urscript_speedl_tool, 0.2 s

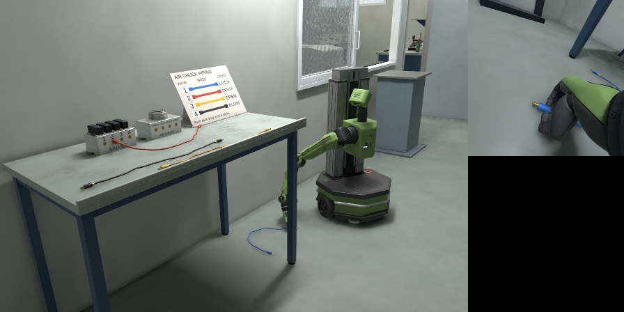R 353 1347 2330, 24 97 1, -5 2 -100, 4, tips 18 34 107, 18 61 108, 6 43 74, -10 40 66. Base. Camera 1343, -1 32 95, 100 4 0

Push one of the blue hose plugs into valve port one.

speedl(in_tool([0.000, 0.000, 0.000, 0.00, 0.00, 0.00]), a=5)
rq_move(255)
set_thumb([0.005, 0.047, -0.029])
set_index([0.010, -0.046, -0.025])
set_middle([0.001, -0.002, -0.015])
set_ring([0.000, 0.000, -0.015])
set_base([0.000, 0.000, 0.00])
